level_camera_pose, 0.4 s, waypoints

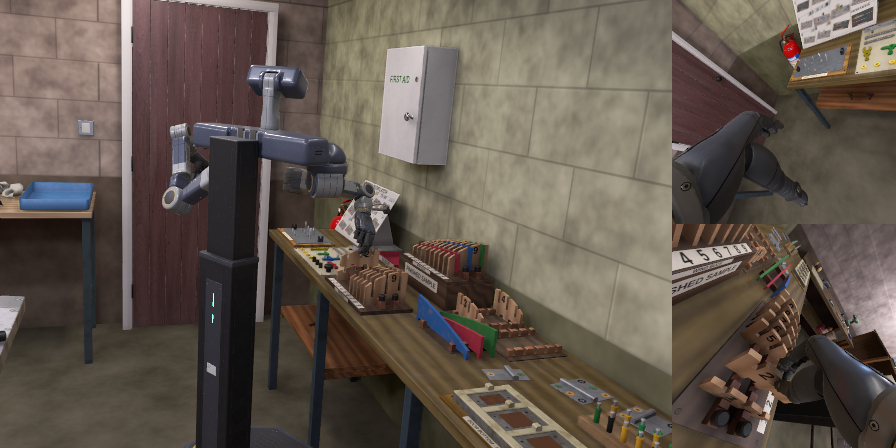R 136 578 2185, -22 96 -14, 31 -7 -95, 1, tips 14 39 124, 24 54 126, 6 55 125, -10 43 56, -22 42 51. L -535 422 2523, 0 100 -1, -44 -1 -90, 96, tips 15 12 123, 21 -106 124, 4 -106 125, -13 -107 122, -28 -104 102. Base. Camera 710, 2 22 98, 100 -7 0
R534644796478596486531493405001t500500500i500500500m500500500r500500500l500500500 L366605881500600499456499410096t500500500i500500500m500500500r500500500l500500500 B500500500

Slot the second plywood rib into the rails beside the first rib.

R534651796478596486532493405000t502511497i498492497m499496498 L366606881
